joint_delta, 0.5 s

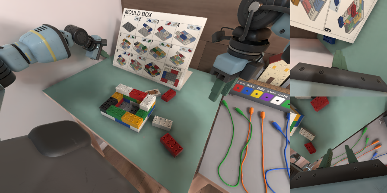R joints 141 0 -93 64 -72 96 -3, 551 41 129, -1 0 -100, 92 -39 -1, 41. L joints 115 79 -80 76 83 -49 101, 615 646 49, 68 11 -73, -70 -19 -69, 0. Torso joints 314. Base. Head 38 43. Camera 208 50 370, 58 44 -69, 61 -79 0

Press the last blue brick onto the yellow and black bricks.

R498500499500499499500500 L517406488362527503440501 T502 B500500500 E499500
